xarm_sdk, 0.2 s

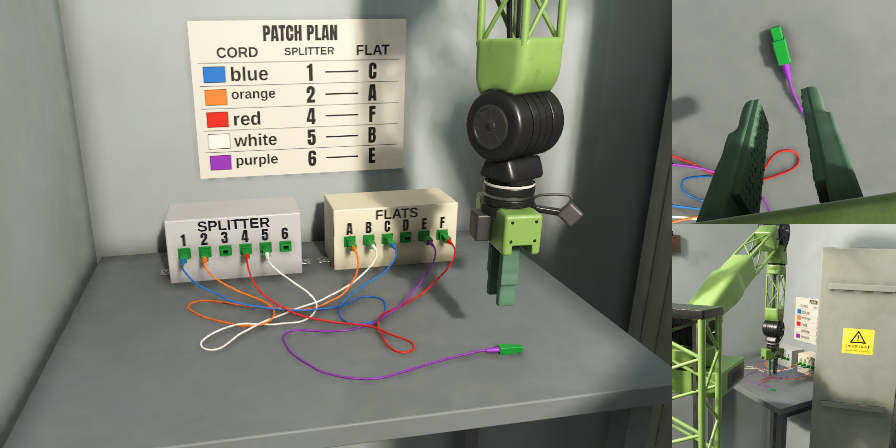R 653 -114 82, 0 0 -100, -73 68 0, 26. Base. Camera 332 588 444, 63 -71 -32, -75 -66 -1
arm.set_servo_cartesian([653.4, -113.8, 82.1, 180.0, -0.1, -133.0])
arm.set_gripper_position(211)
base.move(0.0, 0.0, 0.0)

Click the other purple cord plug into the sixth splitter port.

arm.set_servo_cartesian([652.3, -114.5, 78.2, 180.0, -0.1, -133.0])
